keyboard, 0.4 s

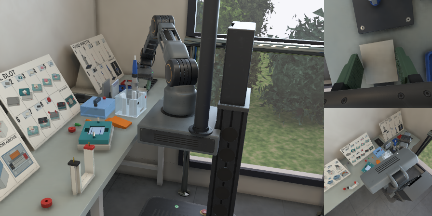R -91 561 1711, -11 87 -48, -97 0 22, 57. Base. Camera 605, 1 37 93, 100 -4 0

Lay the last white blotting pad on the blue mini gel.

> d26 r66 s18 x3
